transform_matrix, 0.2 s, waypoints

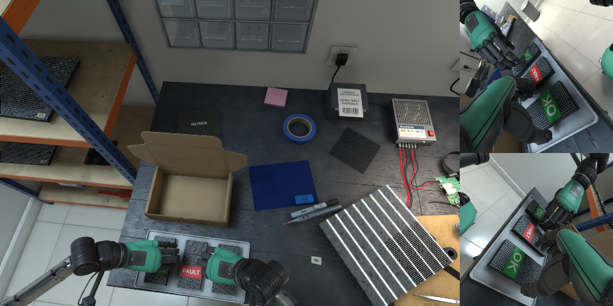R 404 -128 65, 20 -1 -98, 3 100 0, 75, tips 15 2 124, 21 92 125, 4 91 125, -12 92 122, -28 94 108. L 410 62 35, 21 0 -98, 2 100 0, 75, tips 15 -2 124, 21 -92 125, 4 -92 125, -13 -92 122, -27 -94 108. Base. Camera 350 -191 862, 44 10 -89, 11 -99 -5
right matrix: -0.980 0.031 0.199 0.404 0.031 1.000 -0.006 -0.128 -0.199 0.001 -0.980 0.065; gripper: 0.075; thumb: 0.015 0.002 0.124; index: 0.021 0.092 0.125; middle: 0.004 0.091 0.125; ring: -0.012 0.092 0.122; little: -0.028 0.094 0.108
left matrix: -0.977 0.020 0.213 0.410 0.019 1.000 -0.003 0.062 -0.213 0.001 -0.977 0.035; gripper: 0.075; thumb: 0.015 -0.002 0.124; index: 0.021 -0.092 0.125; middle: 0.004 -0.092 0.125; ring: -0.013 -0.092 0.122; little: -0.027 -0.094 0.108
base: 0.000 0.000 0.000

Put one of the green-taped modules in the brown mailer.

right matrix: -0.978 0.031 0.204 0.404 0.030 1.000 -0.006 -0.128 -0.204 0.001 -0.979 0.066; thumb: 0.015 0.001 0.125; index: 0.021 0.092 0.126; middle: 0.004 0.092 0.125; ring: -0.013 0.092 0.122
left matrix: -0.976 0.018 0.215 0.410 0.017 1.000 -0.006 0.062 -0.215 -0.002 -0.977 0.023; index: 0.021 -0.092 0.126
base: 0.000 0.000 0.001
